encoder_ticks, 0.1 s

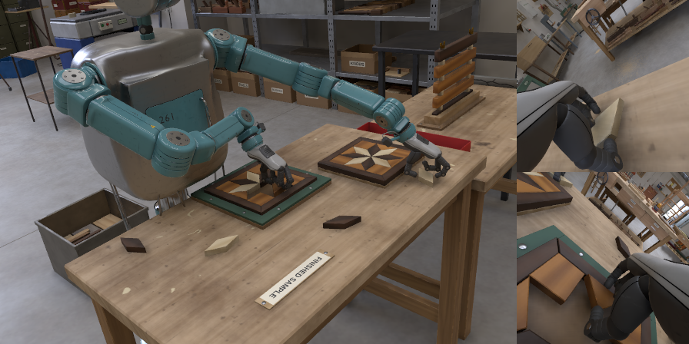R joints 67 -11 -101 94 -154 97 -72, 350 140 34, 0 4 -100, 100 -1 0, 21, tips 17 22 107, 17 71 108, 7 45 64. L joints 64 38 -62 45 43 -47 42, 649 452 7, 0 0 -100, -89 -45 0, 30, tips 16 -16 107, 16 -78 108, 6 -44 74. Torso joints 339. Base. Camera 1221 -733 687, -66 61 -43, 71 69 -12
2812,1920,900,3112,294,3151,1228,21,17,22,107,17,71,108,7,45,64,2774,2480,1340,2556,2539,1517,2529,30,16,-16,107,16,-78,108,6,-44,74,339,0,0,2048

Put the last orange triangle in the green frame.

2791,1923,911,3104,272,3150,1211,6,17,27,105,18,64,106,7,45,64,2774,2480,1339,2557,2539,1517,2529,31,15,-16,108,16,-79,108,6,-44,74,339,0,0,2048
